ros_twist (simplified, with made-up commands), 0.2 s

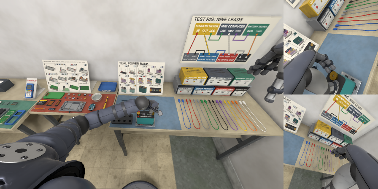R 444 -192 560, 0 0 -100, 100 0 0, 96, tips 15 -12 123, 21 106 124, 4 106 125, -13 107 122, -28 104 102. L 554 103 124, 0 -1 -100, -95 30 0, 26, tips 15 -27 124, 24 -67 125, 6 -67 125, -10 -40 65, -22 -39 58. Base. Camera 126 28 740, 66 24 -71, 34 -94 0

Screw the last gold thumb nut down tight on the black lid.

right_twist: {linear: {x: 0.000, y: 0.000, z: 0.000}, angular: {x: 0.00, y: 0.00, z: 0.00}}
right_gripper: {position: 0.096}
right_thumb: {thumb_x: 0.000, thumb_y: 0.000, thumb_z: 0.000}
right_index: {index_x: 0.000, index_y: 0.000, index_z: 0.000}
right_middle: {middle_x: 0.000, middle_y: 0.000, middle_z: 0.000}
right_ring: {ring_x: 0.000, ring_y: 0.000, ring_z: 0.000}
right_little: {little_x: 0.000, little_y: 0.000, little_z: 0.000}
left_twist: {linear: {x: -0.002, y: 0.001, z: -0.002}, angular: {x: 0.00, y: 0.03, z: 1.85}}
left_gripper: {position: 0.025}
left_thumb: {thumb_x: 0.000, thumb_y: 0.000, thumb_z: 0.000}
left_index: {index_x: 0.000, index_y: 0.000, index_z: 0.000}
left_middle: {middle_x: 0.000, middle_y: 0.000, middle_z: 0.000}
left_ring: {ring_x: 0.000, ring_y: -0.006, ring_z: 0.007}
left_little: {little_x: 0.000, little_y: 0.000, little_z: 0.000}
cmd_vel: {linear: {x: 0.000, y: 0.000}, angular: {z: 0.00}}
